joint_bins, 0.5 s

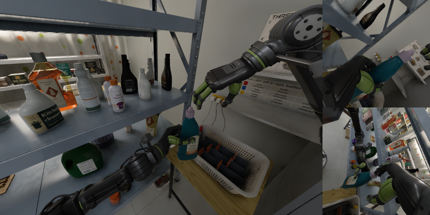R joints 100 56 -48 104 115 -95 -29, 398 -212 1273, 31 -2 -95, 10 100 1, 68, tips 15 5 124, 24 88 125, 7 88 125, -10 40 66, -21 39 59. L joints 44 16 -61 118 3 -38 131, 426 -167 1122, 0 -100 0, -100 0 -1, 42, tips 14 -18 124, 20 -74 125, 4 -75 125, -13 -75 122, -27 -88 110. Torso joints 443. Base. Head -7 30. Camera 114 -14 1437, 86 -10 -50, -12 -99 0

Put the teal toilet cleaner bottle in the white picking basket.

127 128 129 127 130 127 123 181 128 128 128 128 128 128 128 128 128 128 128 128 128 128 128 128 121 119 112 131 145 122 71 128 128 128 128 128 128 128 128 128 128 128 128 128 128 128 128 128 128 128 128 128
